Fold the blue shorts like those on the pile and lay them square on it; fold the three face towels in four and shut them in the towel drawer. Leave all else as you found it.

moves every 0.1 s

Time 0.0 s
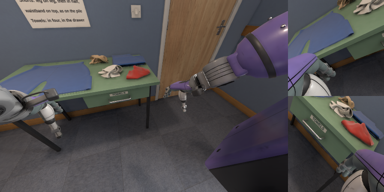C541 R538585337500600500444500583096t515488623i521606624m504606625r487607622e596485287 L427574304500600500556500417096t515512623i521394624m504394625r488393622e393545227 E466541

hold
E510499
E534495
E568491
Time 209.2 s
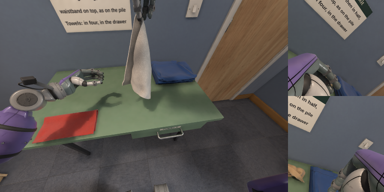C549 R499516340504599513532486594000t515540625i521552626m504548626r487547621e561492300 L454570338597518518518500402036t515478624i521428626m504427625r488427622e394582235 E491549

R500500500500509500500 L504503506
R500499500500509500500e492492496 L504503506501499499500
R500500500500509500500e491491495 L505503505501499498500
R500500500500509500500 L505503505500499498500
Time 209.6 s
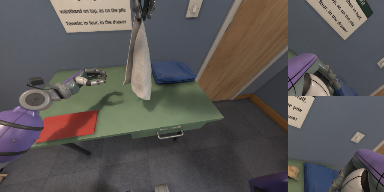C549 R499516341506599512544486589000t515540625i521552626m504548626r487547621e557488298 L456571340597515519519500402036t515478624i521428626m504427625r488427622e396584237 E491549

R500500500500509500500 L505503505500499499500
R500500500500509500500e490495498 L504502506500499499500
R499501500500509499500 L504503506500499498500
R499500500500509499500e490492494 L505503505500499498500
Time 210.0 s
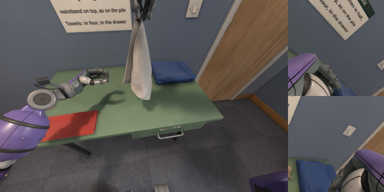C549 R499517340508599511556486582000t515540625i521552626m504548626r487547621e553487298 L458572343597513520521500402036t515478624i521428626m504427625r488427622e399585239 E491549

R500500500500509500500e491490492 L505503505500499498500
R500499500500509500500e491491493 L505502505
R500500500500509500500e490492494 L505503506501499499500
R500500500500508500500 L504503506501499498500
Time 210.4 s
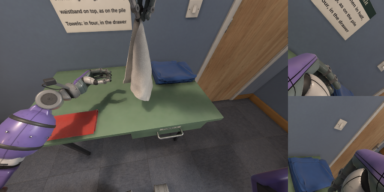C549 R499517341510599510567486573000t515540625i521552626m504548626r487547621e548483295 L460573345597510522522500402036t515478624i521428626m504427625r488427622e401587240 E491549

R500499500501507500500e492495495 L503503504
R500500500500505500500 L503502503
R499499500500503500500 L501501501500499500500
hold
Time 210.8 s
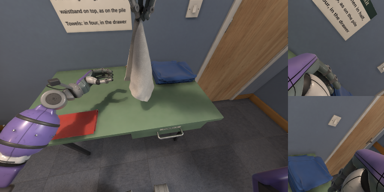C549 R499516340510599509572486568000t515540625i521552626m504548626r487547621e545481294 L461574346597509522523500403036t515478624i521428626m504427625r488427622e402588241 E491549

R500500500 L500500500
hold
hold
hold
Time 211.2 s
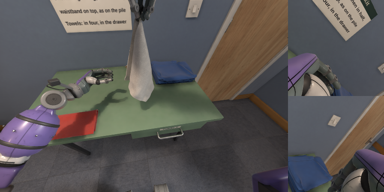C549 R499516340510599510572486568000t515540625i521552626m504548626r487547621e545481294 L461574346597509523523500403036t515478624i521428626m504427625r488427622e402588241 E491549

hold
hold
hold
hold
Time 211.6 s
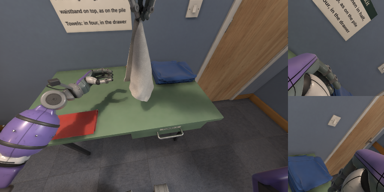C549 R499516340510599510572486568000t515540625i521552626m504548626r487547621e545481294 L461574346597509523523500403036t515478624i521428626m504427625r488427622e402588241 E491549

hold
hold
hold
hold
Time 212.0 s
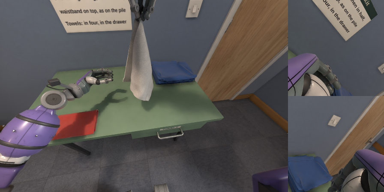C549 R499516340510599510572486568000t515540625i521552626m504548626r487547621e545481294 L461574346597509523523500403036t515478624i521428626m504427625r488427622e402588241 E491549

hold
hold
hold
hold
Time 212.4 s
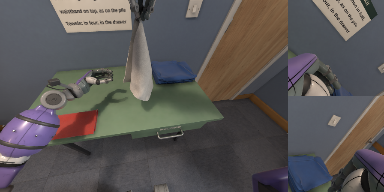C549 R499516340510599510572486568000t515540625i521552626m504548626r487547621e545481294 L461574346597509523523500403036t515478624i521428626m504427625r488427622e402588241 E491549

hold
hold
hold
hold
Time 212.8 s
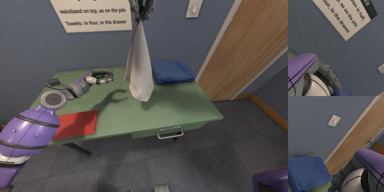C549 R499516340510599510572486568000t515540625i521552626m504548626r487547621e545481294 L461574346597509523523500403036t515478624i521428626m504427625r488427622e402588241 E491549

hold
hold
hold
L501500500i500501500r500501500
L503500498t500496500i500505500m500505500r500505500
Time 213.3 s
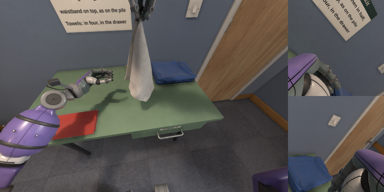C549 R499516340510599510572486568000t515540625i521552626m504548626r487547621e545481294 L461574346597509523523500403036t515478624i521428626m504427625r488427622e402588241 E491549

L507499497500500501500
L511499496t500499500i500501500m500499500
L513498495499500502500t500495499i500503499m500501499
L515499495499500502500t500499500i500501500m500501500
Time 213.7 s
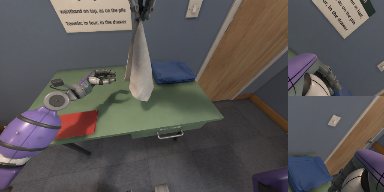C549 R499516340510599510572486568000t515540625i521552626m504548626r487547621e545481294 L466573345597511523523500403030t515475624i521432625m504430625r488432622e402588241 E491549

L516499496500500502500t500497500i500503500m500502500
L516499498500500502500t501493499i500505499m500503500
L516499500499500502500t501485497i499509498m500505499
L517499502499500502500t500502500i500498500m500501500
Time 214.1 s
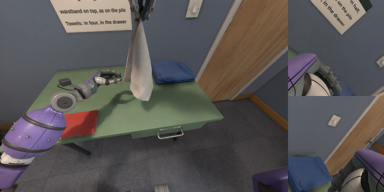C549 R499516340511599510572486568000t515540625i521552626m504548626r487547621e545481294 L473573344596514523523500403017t516467623i521438624m504434625r488432622e404589243 E491549

L516500502500500502500t499506501
L516500502500500502500t499510502
L516501502
L513501502500500501500
